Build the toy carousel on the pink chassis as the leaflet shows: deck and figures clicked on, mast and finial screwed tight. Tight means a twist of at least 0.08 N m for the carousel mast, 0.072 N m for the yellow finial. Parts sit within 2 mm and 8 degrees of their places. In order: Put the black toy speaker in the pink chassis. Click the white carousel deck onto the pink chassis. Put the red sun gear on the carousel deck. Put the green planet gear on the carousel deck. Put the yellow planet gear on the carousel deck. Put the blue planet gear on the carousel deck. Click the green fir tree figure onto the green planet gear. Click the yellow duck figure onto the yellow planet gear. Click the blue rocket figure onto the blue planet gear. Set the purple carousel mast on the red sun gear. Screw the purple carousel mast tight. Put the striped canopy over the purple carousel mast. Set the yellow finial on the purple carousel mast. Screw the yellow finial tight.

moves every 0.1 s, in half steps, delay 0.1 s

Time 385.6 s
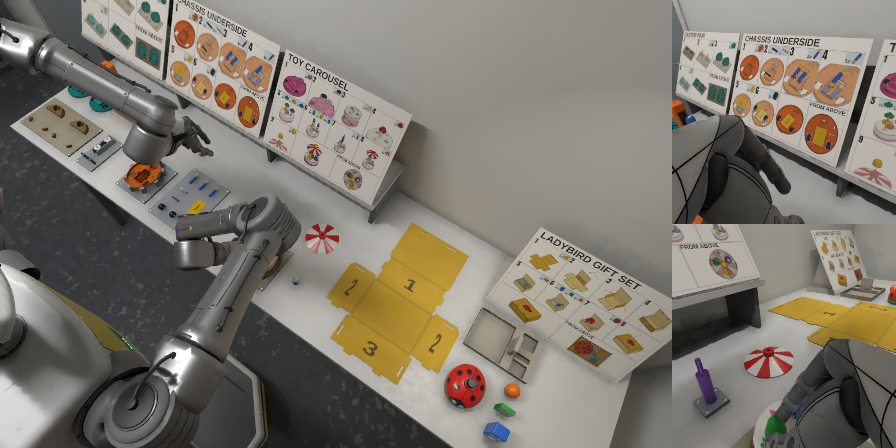C561 R456780385511581558599498484004t516536634i517564635m507548568r489547561e480681347 L430715425545588516534500406012t515469634i516429635m507453580r489457571e347625411

Rt500499500i500501500
hold
Rt500499500i500501500
R500498496t500499500i500501500
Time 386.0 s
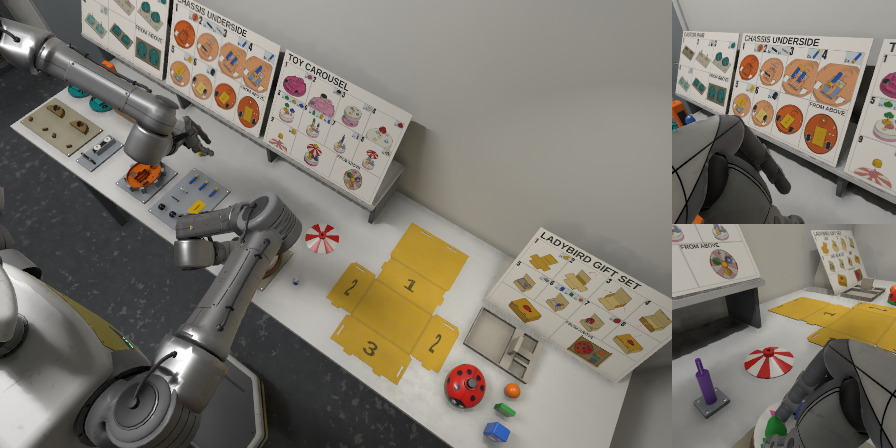C561 R456780385511581557599498484007t516534634i517566636m507548568r489547561e480681347 L430716425545588516534499406012t515469634i516429635m507453580r489457571e347625411

R501494492t499495500i499505500m500500501r500500501
R499486488t499494500i499507500m500499505r500498505
R496476481t499496500i499505500m500499504r500497507
R493466475t500499500m500497505r500498507
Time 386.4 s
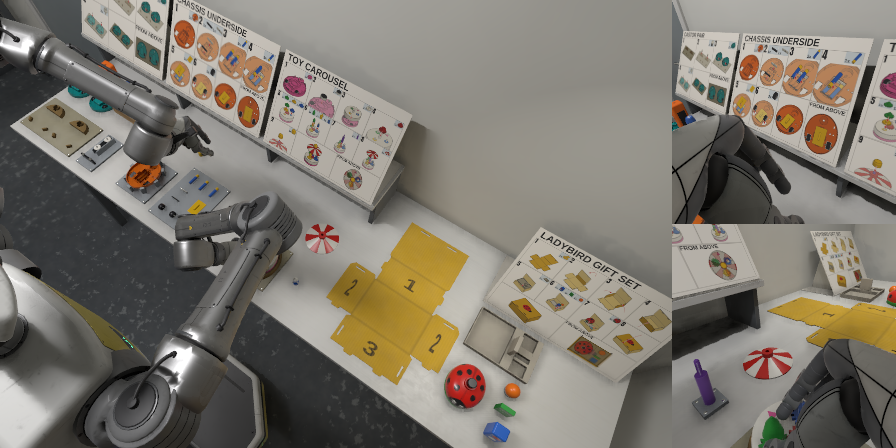C561 R456779384511581557599498484013t515530634i517570636m507548570r489546563e480680347 L430716425545588516534499406012t515469634i516429635m507453580r489457571e347625411

R492458471m499498505r500499505
R492458469
R497472479r500500502
Rm500501502r500500501
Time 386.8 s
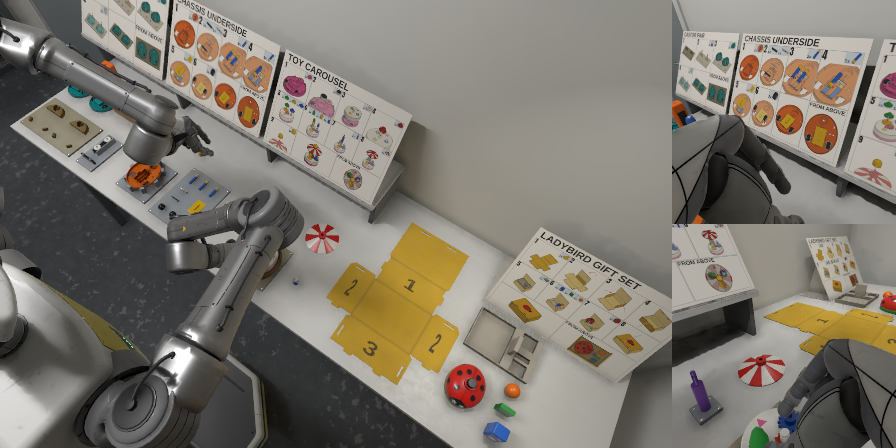C561 R454771379511581557599498485014t515529634i516573636m507545577r489544570e481675348 L430715425545588516534500406012t515469634i516429635m507453580r489457571e347625411

R500498498
Rm500501502
hold
Rm500501502
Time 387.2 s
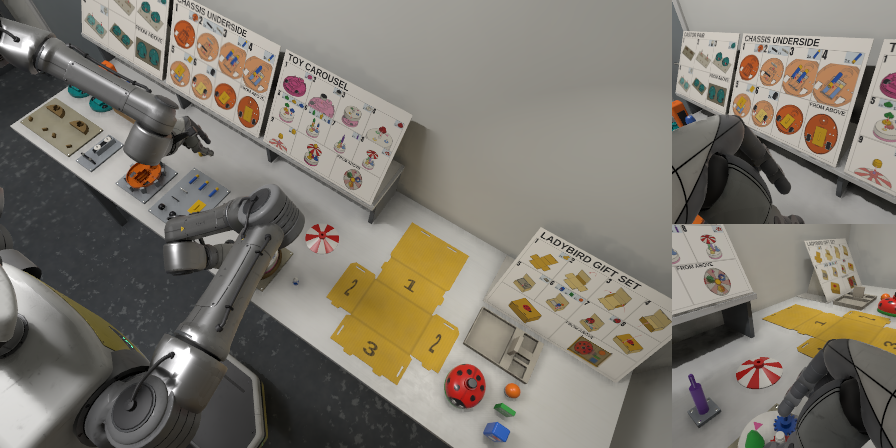C561 R454770378511581557599498484015t515529634i516573636m507546578r489544571e482674348 L430716425545588516534499406012t515469634i516429635m507453580r489457571e347625411

R521488493 L491514507502494498500t500503500i500497500e505508505
R556470487 L474546529502482496500t500504500i500496500e510528513
R585456484 L460570545504472497500
R595452484 L457578551504470497500
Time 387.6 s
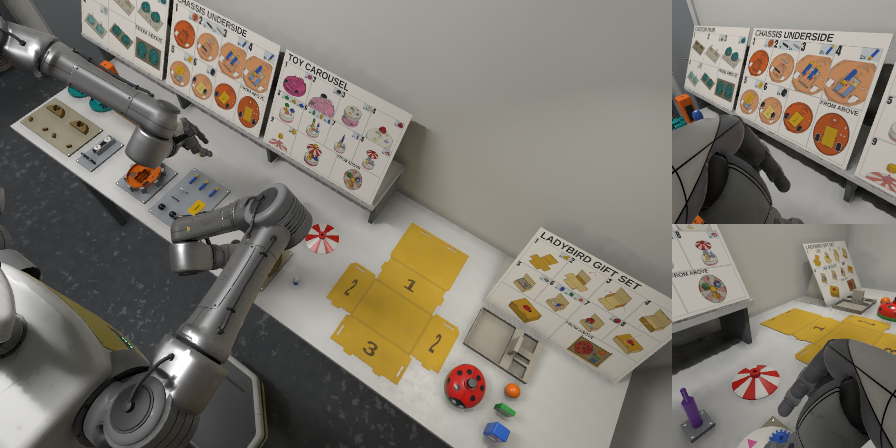C561 R461766377511581558599498484015t515529634i516573636m507547580r489544571e486670346 L426722430545587520542500409017t515472634i517426635m507452581r489457571e348627412

R595452484 L455578551504470497500
R593452483 L453576551504468497500
R591450481 L453576551506468497500
R591450481e558434441 L455576551506468497500
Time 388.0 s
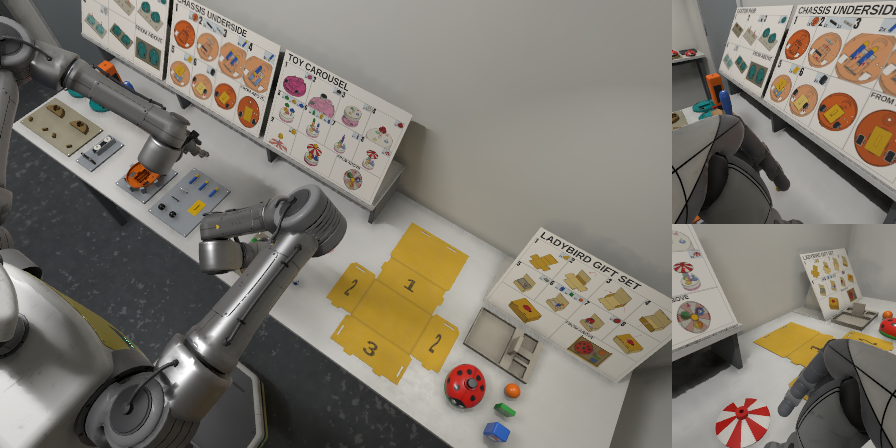C561 R481756374511581558599498485015t515529634i516573636m507547580r489544571e501657337 L417738442541585532561501421018t515473634i517425635m507452581r489457571e349639416

R593450481 L458578549504468497500e516560514
R593452483 L457576551504470497500
R593452483 L457576551506470497500
R593452481 L455576551506468497500
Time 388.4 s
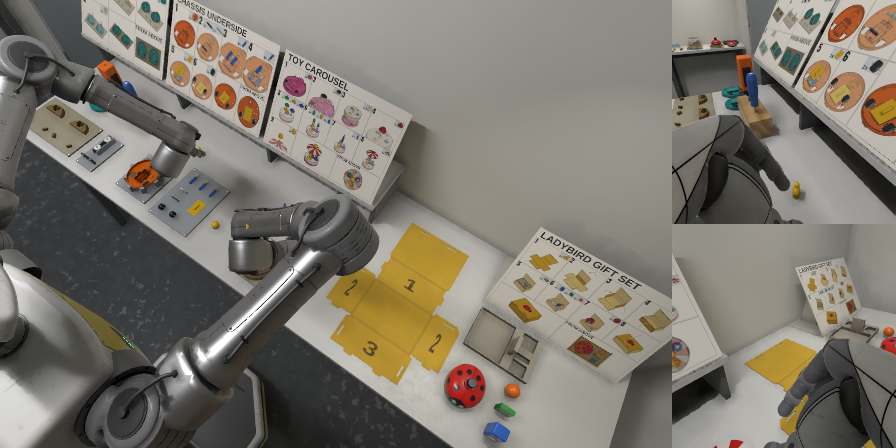C561 R500746371511581558599498485015t515529634i516573636m507547580r489544571e513643323 L408755454535583544577501436018t515473634i517425635m507452581r489457571e351652419

R572460485 L455576551505468495500
R535478490 L457576551505470495500
R508492497500500498500 L457576551504470497500
L457576551504472497500
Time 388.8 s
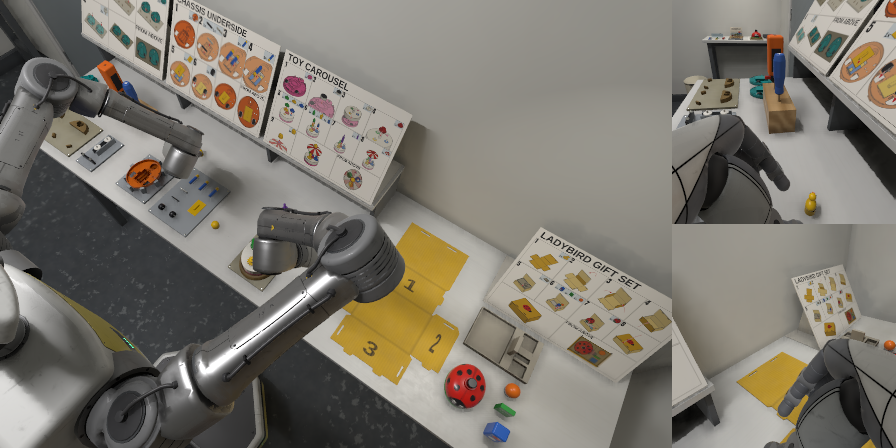C561 R512740369511581557599498485015t515529634i516573636m507547580r489544571e520635310 L398771465526580553589500455018t515473634i517425635m507452581r489457571e353666421

R498500500 L468568544504478497500
L484556530502488498500
L498536514502494500500
L502514502
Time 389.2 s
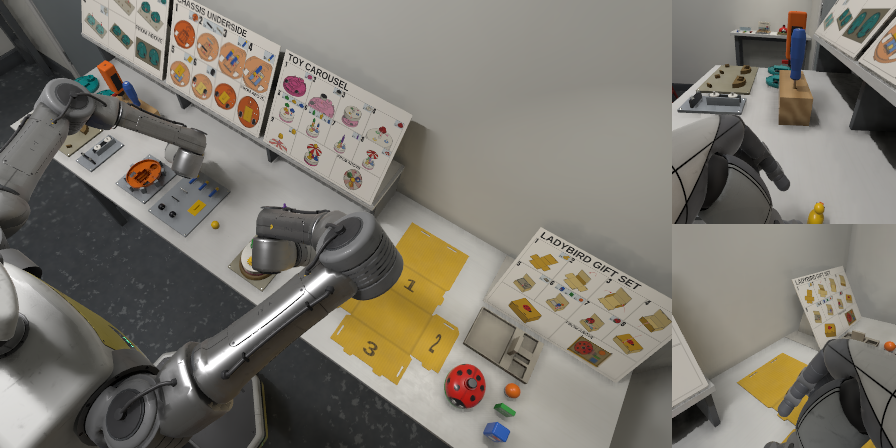C561 R512740369511581557599497485015t515529634i516573636m507547580r489544571e520635310 L393786474520579558595500468018t515473634i517425635m507452581r489457571e356682420

hold
hold
hold
hold
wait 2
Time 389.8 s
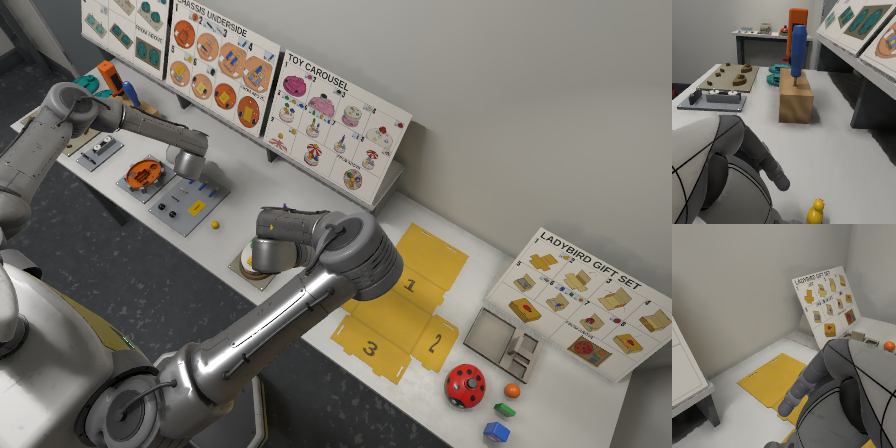C561 R512740369511581557599497485015t515529634i516573636m507547580r489544571e520635310 L393786474519579558595500468018t515473634i517425635m507452581r489457571e357682420

R498498498
hold
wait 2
L501506506
L502514514
